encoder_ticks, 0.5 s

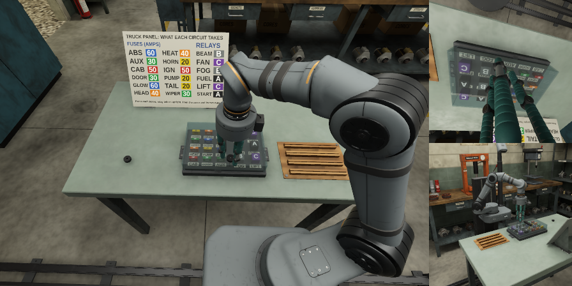R joints 71 -119 24 88 -24 81 149, 367 128 101, 1 0 -100, -83 56 -1, 37. Torso joints 622. Base. Head 2 54. Camera 13 171 647, 59 2 -81, 3 -100 0
2858,697,2317,3045,1778,2973,3738,37,622,0,0,2048,2068,2659

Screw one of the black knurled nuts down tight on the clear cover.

2785,756,2285,3101,1790,2946,3026,37,623,0,0,2048,2066,2658
